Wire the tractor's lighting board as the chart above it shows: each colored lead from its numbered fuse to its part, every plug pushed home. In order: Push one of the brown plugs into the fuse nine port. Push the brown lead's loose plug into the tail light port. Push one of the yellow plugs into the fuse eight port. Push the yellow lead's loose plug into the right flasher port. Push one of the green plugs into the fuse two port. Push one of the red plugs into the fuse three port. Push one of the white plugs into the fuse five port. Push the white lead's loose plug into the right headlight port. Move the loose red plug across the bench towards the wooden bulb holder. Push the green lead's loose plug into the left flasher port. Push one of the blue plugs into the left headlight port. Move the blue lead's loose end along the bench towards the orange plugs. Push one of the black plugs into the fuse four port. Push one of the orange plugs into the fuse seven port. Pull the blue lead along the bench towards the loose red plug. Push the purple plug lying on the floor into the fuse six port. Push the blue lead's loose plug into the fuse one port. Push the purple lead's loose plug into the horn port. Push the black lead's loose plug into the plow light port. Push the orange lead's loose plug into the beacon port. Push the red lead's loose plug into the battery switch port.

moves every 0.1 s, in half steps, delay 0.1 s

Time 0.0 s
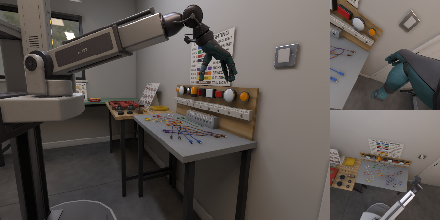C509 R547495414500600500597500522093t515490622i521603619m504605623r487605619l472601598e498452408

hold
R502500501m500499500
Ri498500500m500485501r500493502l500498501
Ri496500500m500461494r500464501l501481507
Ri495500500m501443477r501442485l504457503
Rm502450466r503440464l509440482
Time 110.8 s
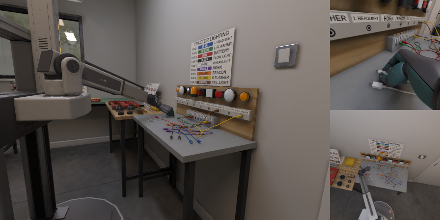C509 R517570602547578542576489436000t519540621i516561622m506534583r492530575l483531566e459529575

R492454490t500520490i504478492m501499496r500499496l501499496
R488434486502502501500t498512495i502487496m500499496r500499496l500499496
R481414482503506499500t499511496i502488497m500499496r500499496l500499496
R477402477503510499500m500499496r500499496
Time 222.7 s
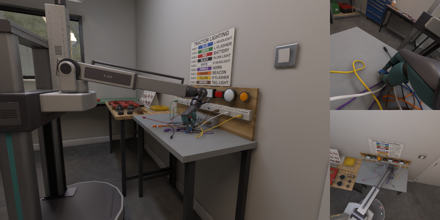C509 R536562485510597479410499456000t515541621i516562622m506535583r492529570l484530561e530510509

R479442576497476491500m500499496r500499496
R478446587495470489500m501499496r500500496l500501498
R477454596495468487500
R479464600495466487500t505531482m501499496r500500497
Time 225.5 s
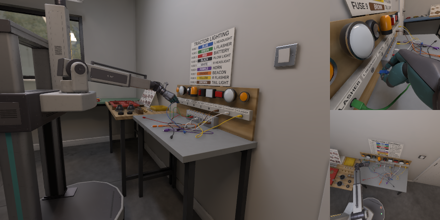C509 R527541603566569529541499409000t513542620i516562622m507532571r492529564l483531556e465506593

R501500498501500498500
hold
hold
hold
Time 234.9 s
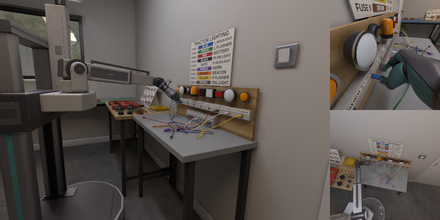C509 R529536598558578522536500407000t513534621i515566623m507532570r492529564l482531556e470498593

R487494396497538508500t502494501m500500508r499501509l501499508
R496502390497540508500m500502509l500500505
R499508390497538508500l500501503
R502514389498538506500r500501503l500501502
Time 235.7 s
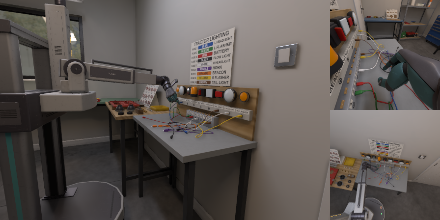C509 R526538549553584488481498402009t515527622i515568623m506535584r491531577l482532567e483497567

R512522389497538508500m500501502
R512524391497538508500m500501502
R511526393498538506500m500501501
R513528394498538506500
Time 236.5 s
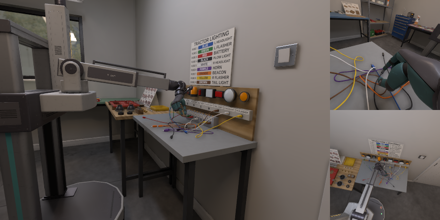C509 R529548507532587463435492425010t515527622i515568623m506536587r491531578l482532570e506505539

R503524451498526506500
R502522470498516503500
R503520482499508502500
R503512492500504500500
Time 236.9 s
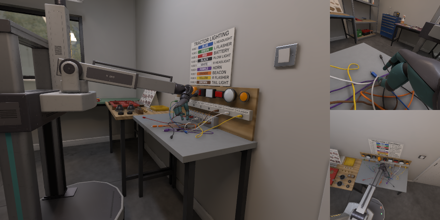C509 R530554495521588457422489438010t515527622i515568623m506536587r491531578l482532570e515511529

hold
hold
hold
R500500486500504500500
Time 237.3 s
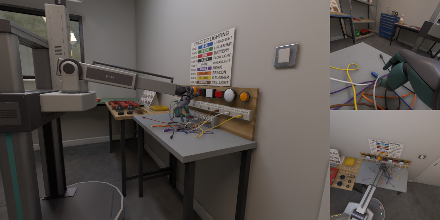C509 R530555494521588457421489440010t515527622i515568623m506536587r491531578l482532570e516512528

R501502474500508500500
R502508470500512500500
R502514472500514500500
R502524477500516500500
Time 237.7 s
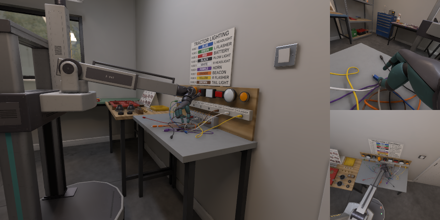C509 R530556489518588455417489445010t515527622i515568623m506536587r491531578l482532570e518513524

R501532481500516500500
R502538487500514500500
R503542492500510500500
R501536496500506500500
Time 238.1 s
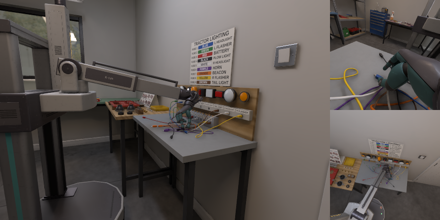C509 R530565486513587453411489455010t515527622i515568623m506536587r491531578l482532570e523520519

R499526497
R500516500
R502512501
R504506501
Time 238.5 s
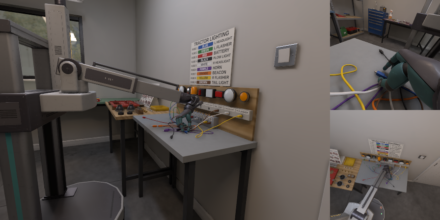C509 R530569486512587453411489456010t515527622i515568623m506536586r491531578l482532570e524524519

R504502501t500501500i500501500
R504502501t500504500i500498500
R504502501
R503504499t500503501
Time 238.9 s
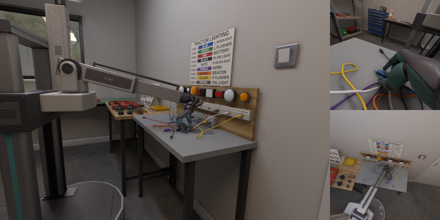C509 R531569486513588453411489456007t515530622i515567623m506536586r491531578l482532570e524524520

Rt499503501i500497500
Rt499504500
R501502498t499505500i500497500
Rt499505499i500496499
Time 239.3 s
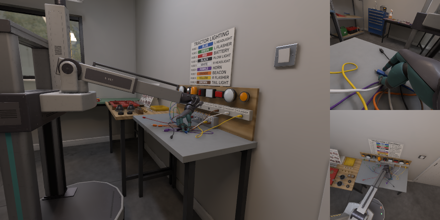C509 R531569486513588453411489456002t516534622i515564622m506536586r491531578l482532570e524524520

R501502498t500504500i501495499
Rt499503500i500497500
R501500498t500506498
Rt502520491i503483495m500499497r500499496l501500498
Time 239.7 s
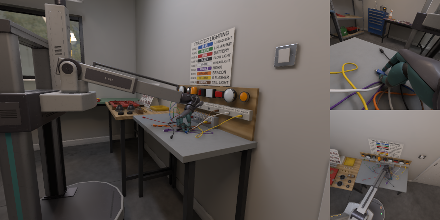C509 R531569486513588453411489456000t515537622i516562622m506536586r491531578l482532570e524524520

Rt504533481i506467486m500498496l501499496
Rt504526487i505473490m500498496r500499496l502499496
Rt502517493i502483495m500498496r500499496l502499496
Rt502514494i502486496m500498496r500499496l501500496
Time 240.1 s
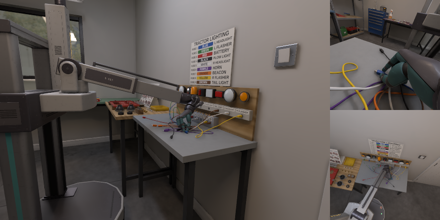C509 R531569486512588453411489456000t515539621i516560622m506535583r492530574l483531565e525524520

Rt502515495i502487497m500498496r500499496l501499496
Rt502513495i502488497m500499496r500499496l501499496
Ri502489497m500499496r500499496l500500496
Rt501513496i501490498m501499496r500499496l500500498
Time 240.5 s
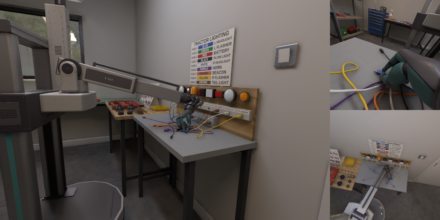C509 R531569486512588453411489456000t515538622i516560622m506534579r492529570l484530560e525524520

Rt501512496i501491498m501499496r500499496l500501498
Rt501511496i501492498m500499496r500500496
Rt501511496m500499496
R498494499i501493498m500499496
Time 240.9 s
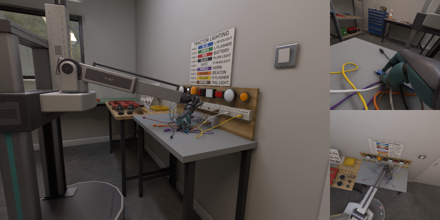C509 R531569486512588453411489456000t515538622i516560622m507533574r492528566l483531557e525524520

R497484498t501510497m500500497r500501498l500500501
R485470494m500500499l500500502
R466458489500498500500
R440462485500494500500m500500501r500500499l501500502
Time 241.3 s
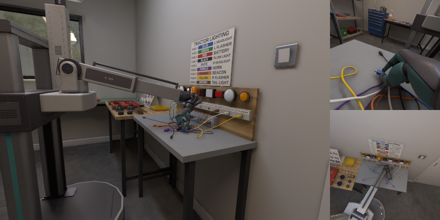C509 R527563485513588453411489455000t514538623i516560622m507532572r492529565l483531558e520519519

R413476486500490500500t501510497i501494499l501500502
R396486496499488497500t501509497m500500502r499500500l501500503
R392490508499484497500r499500500
R399486522501482498500
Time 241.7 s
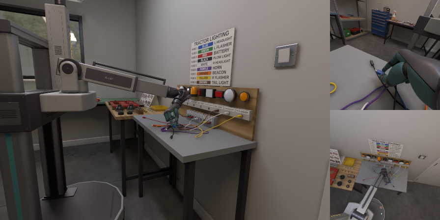C509 R510559484518587455415491448000t515538623i516560622m507532573r492529567l483531559e503515517

R406476534500484500500t501511496i501493498
R422460546500484500500i501492498m500501500r500500498l501500500
R442442555501480498500t501512495i501490497m500500499r500500497
R471428560501476496500t502517493i502484496
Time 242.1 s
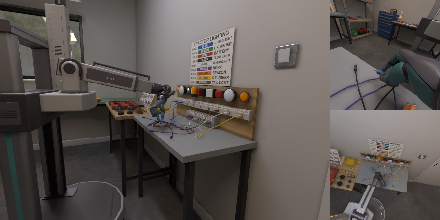C509 R491553491525587458423492437000t515538623i516561622m507533573r492529567l483531559e478510523

R496420558501472496500t503525488i504476491
R517422560499470497500t505533481i506467485m500500499r500500497
R528430565501466496500t505529484i505471488m500500498l500500499
R537444570501464496500t504518490i502482492
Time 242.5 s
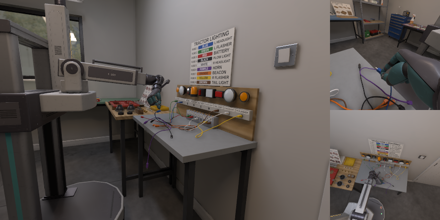C509 R491535507538586466440495420000t513546620i518553620m507533572r492529565l483531558e465493536

R543454574502462494500t503493502i499504501m500503515r499502513l499502513
R546464574502464494500i499504501
R531480546501478496500
Rt500499501m500501505r500501502l500501502
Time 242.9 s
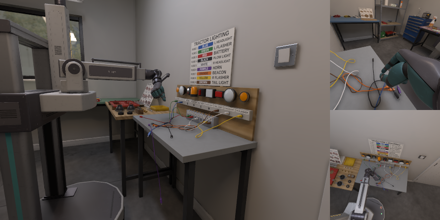C509 R499527520547585476459497409000t516539622i517556621m507535583r491531577l482532569e463488545

Rm500501502l500500501
hold
hold
hold
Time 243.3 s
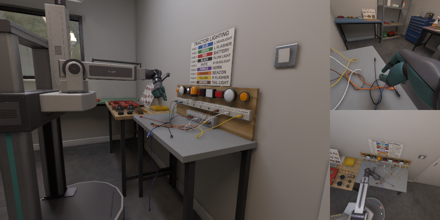C509 R499527521548585477460498408000t516538623i517557621m507536586r492531578l481532570e463487546

hold
hold
hold
hold
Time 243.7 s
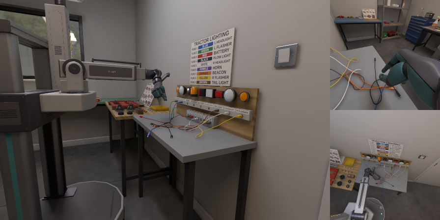C509 R499527521548585477460498408000t516538623i517557621m507536586r492531578l481532570e463487546

hold
hold
B499498500
B496493500
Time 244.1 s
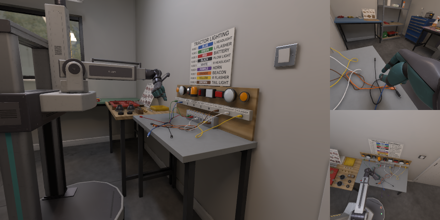C509 R499527521548585477460498409000t516538623i517557621m507536586r492531578l481532570e463487546

B491486500
B487479500
B483472500
B479465500
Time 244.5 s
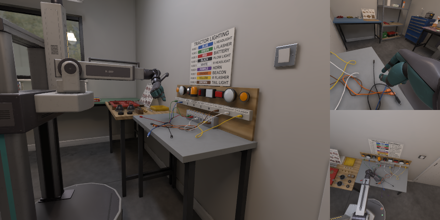C509 R496527511548585477460497409000t516538623i517557621m507536586r492531578l481532570e460487536

B476460500
B473455500
B470451500
B468448500
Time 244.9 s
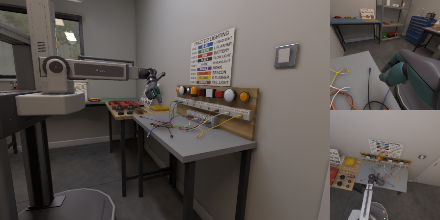C509 R489527491548585477460497409000t516538623i517557621m507536586r492531578l481532570e453487516

B467446500
B466444500
B466444500
B467445500
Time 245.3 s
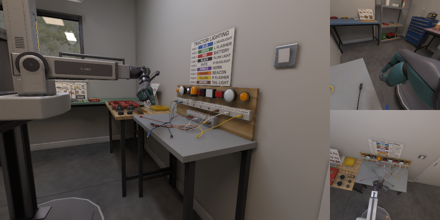C509 R481527468548585477460498409000t516538623i517557621m507536586r492531578l481532570e446487496

R502500501 B467446500
B469449500
B472454500
B475459500
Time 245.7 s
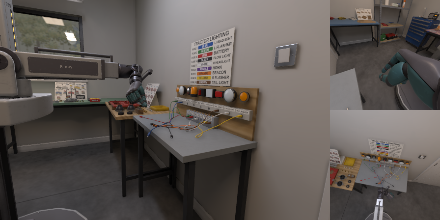C509 R472527441548585477460498408000t516538623i517557621m507537586r492531578l481532570e436487466

B477463500
B481469500
B486476500
B490484500
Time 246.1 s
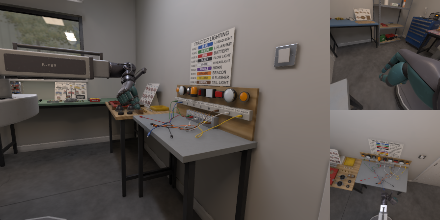C509 R467527427548585477460498408000t516538623i517557621m507537586r492531578l481532570e431487454

B494491500
hold
hold
hold
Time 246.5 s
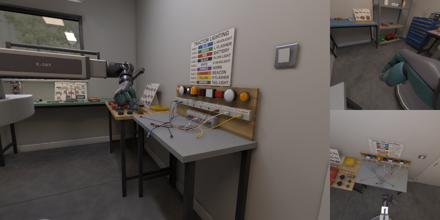C509 R466527424548585477460498408000t516538623i517557621m507537586r492531578l481532570e430487449

hold
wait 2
Rt499497500i499503501
Rt499494499i499506501
Rt500491499i499509501
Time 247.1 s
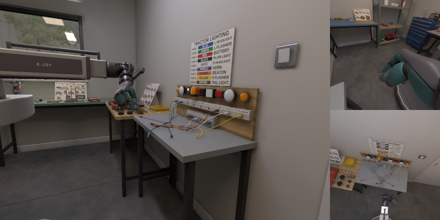C509 R466527424548585477460498409000t515536622i516560622m507537586r492531578l481532570e430487449

Rt500489500i499510501
Rt500489500i499511501
Rt500489500i500511500
Rt500488500i500511500
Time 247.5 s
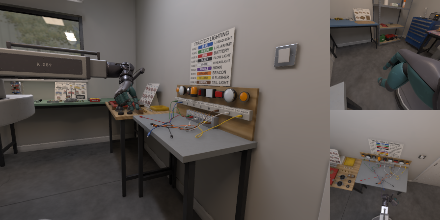C509 R466527424548585477460498409014t515525622i515571623m507537586r492531578l481532570e430487449

Rt500488500i500511500
Rt500488500i500511499
Rt500498500i500499500
R503504507500494500500t500510500i500492500
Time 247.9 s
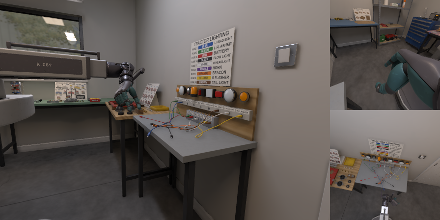C509 R466527424548585477460498409035t515511622i515584623m507537586r492531578l481532570e430487449

R505508518500486500500i500488500
R506514531499476502500t500510500i500490500
R508518542497468501500i500496500
R509522550497464501500i500496500
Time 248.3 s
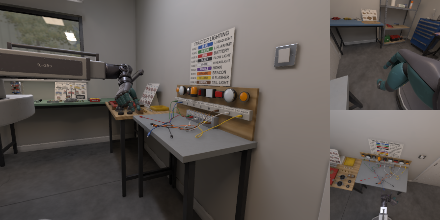C509 R467529429550585482472497404017t515522622i515572623m507537586r492531578l481532570e427488451

R508522555498464499500t500503500i500497500
R509524557500464500500t500503500
R511524558499462502500t500504499i500494499l501500500
R511524561499462502500t500502500i500499500
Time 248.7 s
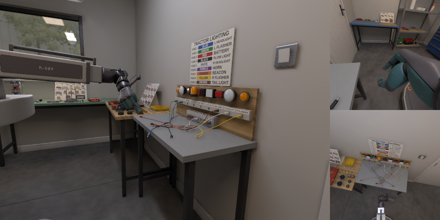C509 R469535443553585496501495400011t515526622i515567623m507537586r492531578l482532570e419494457

R511524561498462499500i500501500
R510524563498462499500
R511524561499462502500
R513524562499462502500
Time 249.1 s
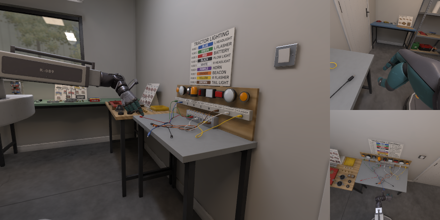C509 R470539455553585507525493403010t515527622i515568623m507537586r492531578l482532570e416498461

R513526562500462500500
R511526561500462500500
R512526560500462500500
R512528560499462502500
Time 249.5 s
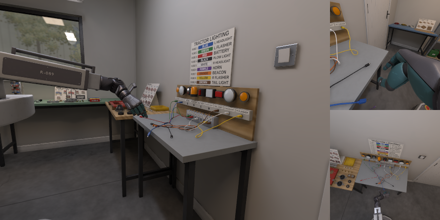C509 R472545469548585520550492414010t515527622i515568623m507537586r492531578l482532570e414502464

R512528560499462502500
R512528557500462500500
R512530552500462500500
R512532550500464500500
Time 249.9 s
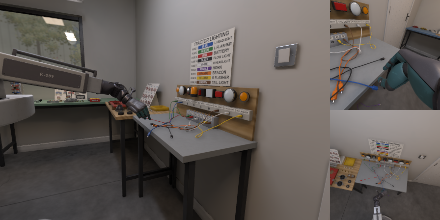C509 R474551483541586531572491431010t515527622i515568623m507537586r492531578l482532570e414507467

R511532547500464500500
R509530536498468499500
R508526523500476500500
R505524513499484502500
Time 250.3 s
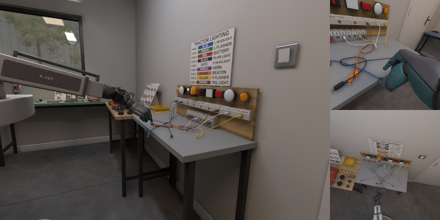C509 R475558492533586538586489450010t515527622i515568623m507537586r492531578l482532570e416513467

R505520506499490502500
R503512502
hold
hold
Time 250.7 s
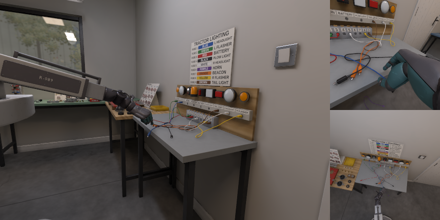C509 R476561494530587540589490456010t515527622i515568623m507537586r492531578l482532570e418516467

hold
R511504505
R520510509
R526514511
R525516510t500502500i500497500
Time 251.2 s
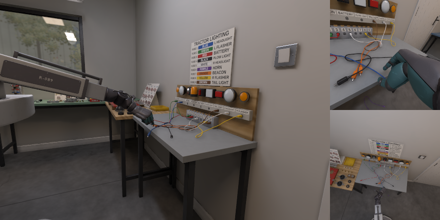C509 R478563496530587540589490456010t515527622i515568623m507537586r492531578l482532570e421518469

R520522509501500498500t500506500i501494499
R516526509
R513528506t500505500
R508526503t500505500i500501501
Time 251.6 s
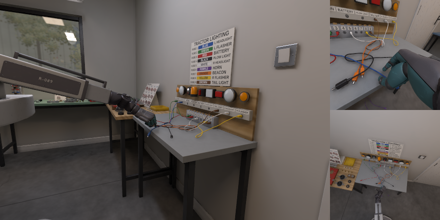C509 R482568498530586540589489456002t515532622i516562622m507537586r492531578l482532570e424522471

R504520498t500504500i499503501
R502512497t499503500i500501500
Rt497503500i500497499
Ri500498500
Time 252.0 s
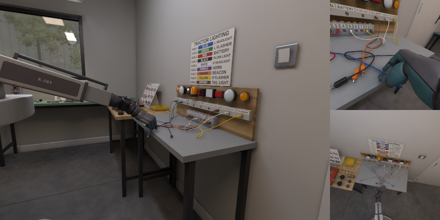C509 R482570498530586541589490456000t519538622i516564622m507537586r492531578l482532570e424524471

Ri499502500
Ri500502501
Ri500499500
Ri501496499
Ri501495499
hold
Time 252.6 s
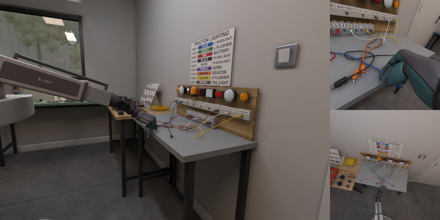C509 R482570498530586541589490456000t519540622i516561622m507537586r492531578l482532570e424524471

Ri499504501
Rt496498501
Ri499503500
Ri500497500
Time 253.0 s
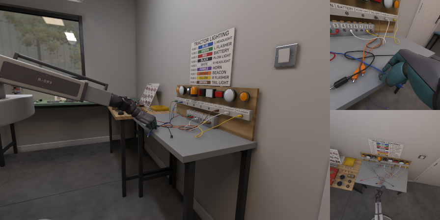C509 R482570498530586541589490456000t519539622i515564622m507537586r492531578l482532570e424524471

Rt496498500i500499500
Ri500501500
Ri500499500
Rt496497501i501496499
